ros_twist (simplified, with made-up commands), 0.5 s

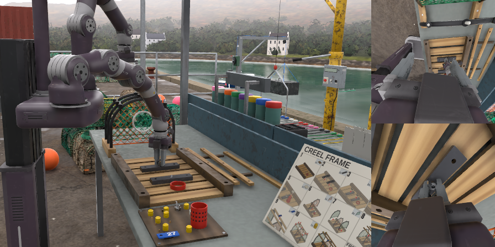R 389 200 46, 0 0 -100, -88 47 0, 19. L 232 406 418, 0 0 -100, 100 -4 0, 94. Base. Camera 258 -1454 591, 14 97 -21, 99 -14 2

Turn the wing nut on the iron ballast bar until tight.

right_twist: {linear: {x: 0.000, y: 0.000, z: 0.000}, angular: {x: 0.00, y: 0.00, z: -0.01}}
right_gripper: {position: 0.055}
left_twist: {linear: {x: 0.000, y: 0.000, z: 0.000}, angular: {x: 0.00, y: 0.00, z: 0.00}}
left_gripper: {position: 0.094}
cmd_vel: {linear: {x: 0.000, y: 0.000}, angular: {z: 0.000}}
